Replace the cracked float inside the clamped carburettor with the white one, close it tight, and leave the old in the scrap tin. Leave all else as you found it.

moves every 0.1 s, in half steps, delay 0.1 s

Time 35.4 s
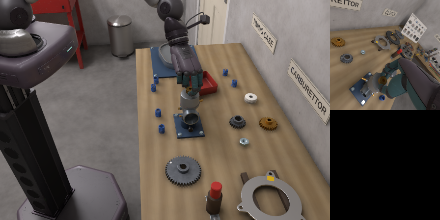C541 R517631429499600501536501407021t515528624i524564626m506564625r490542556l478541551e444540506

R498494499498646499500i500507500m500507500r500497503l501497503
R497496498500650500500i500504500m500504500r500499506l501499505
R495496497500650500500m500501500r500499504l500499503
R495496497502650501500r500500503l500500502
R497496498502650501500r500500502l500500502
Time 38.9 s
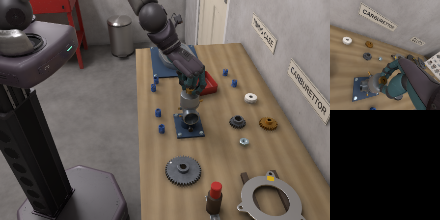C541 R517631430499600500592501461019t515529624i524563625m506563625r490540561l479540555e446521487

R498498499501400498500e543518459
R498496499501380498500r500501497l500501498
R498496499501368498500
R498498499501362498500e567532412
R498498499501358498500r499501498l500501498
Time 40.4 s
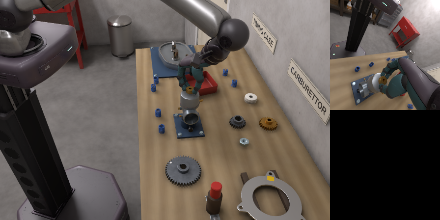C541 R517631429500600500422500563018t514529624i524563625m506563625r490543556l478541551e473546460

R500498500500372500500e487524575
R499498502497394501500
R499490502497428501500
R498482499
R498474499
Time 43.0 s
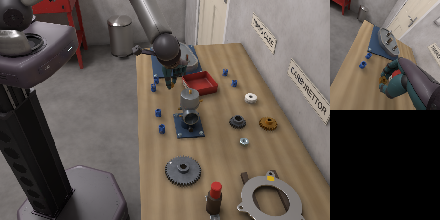C541 R502655467500600501532500595018t514529624i524563625m506563625r490543556l478541551e460540487

R495552497498532499500
R495540497t502510498i499495499m500495499
R497524498t500503499i500498500m500498500
R498512499501502498500t499499500i500501500m500501500
Rt499496499i500503499m500503499
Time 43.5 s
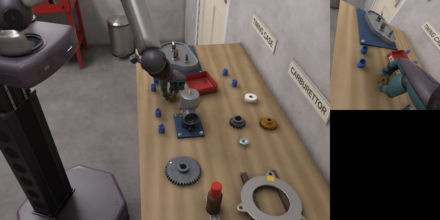C541 R502666467500600500556500583019t515529624i524563626m506564626r490543556l478541551e462545488

Rt499495499i500505499m500505499
Ri500504500
Rt500498500i500504500m500504500r500498502l500499501
Rr500499504l500499503
Rt501500501i500502500r500497505l501498506
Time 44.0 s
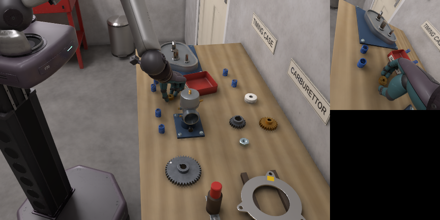C541 R502667467500600500557500582030t514524623i524569625m506569625r490542557l478541551e462546488

Rr500499506l501499505
hold
Rr500500504l500500502
Rt500499500r500500502l500500502
Rr500500502
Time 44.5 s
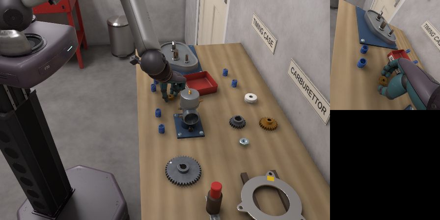C541 R502667467500600500557500582031t515524624i524570625m506570625r490540565l478539558e462546488

Rr500500502l500500502
R498492499500506500500
R498484499500520500500
R498468499500542500500e472462517
R498450496500564500500e453442524
R503434485500572500500t500488500i500512500m501513500
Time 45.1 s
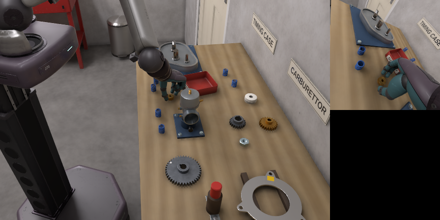C541 R502663467500600500569500573032t515523624i524570625m506570625r490540566l478539560e458540490

R511422464500564500500t500480500i500520500m501520500
R520414439500550500500
R530408421500538500500e472428463
R535408410500532500500
R537412403500530500500
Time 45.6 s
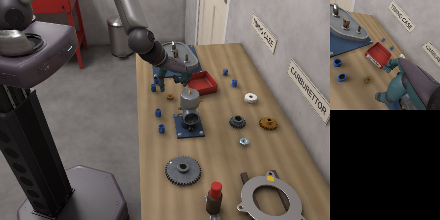C541 R506646456500600500592500539071t515504624i524590625m507590625r490540566l478539560e450524485

R539418396500530500500
R541428393498530499500
R536442401498526499500e505484463
R529460419498520499500
R519488445500514500500
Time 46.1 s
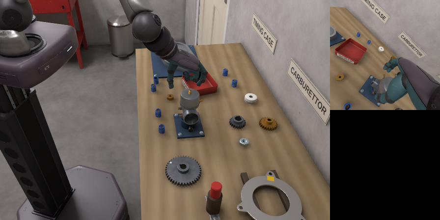C541 R514632437500600500598500520072t515503624i524590625m507590625r490540566l478539560e449518476

R509522468
R503544485t500506500i500493500m500495500
R499550494
R498538499i500494500m500495500
Rt500505500i500494500m500495500
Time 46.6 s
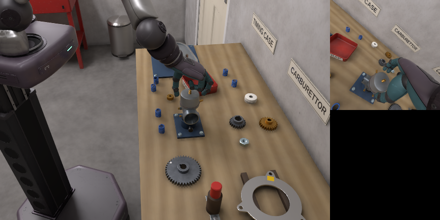C541 R517635429500600500599500514064t515507624i524585625m507586625r490540566l478539560e455522473

Rt500505500i500494500m500495500
R497500498m500495500
R497500498t500499500i500500501m500495500
Rt501503500i499499500m500499500
R497496498t501508500i499497500m500498500r500500498l501500498
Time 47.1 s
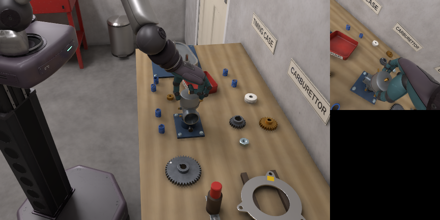C541 R517638430500600500599500514056t515509624i524580626m507581625r490540566l478539560e456524473

R497482498t501513499i499494499m499496499r500500497
R498464499l501500497
R498440499t500513499i500493500m500494499r500500497e466464504
R497424501r500500497l501500497
R501422503t500512499i500493499r500500497
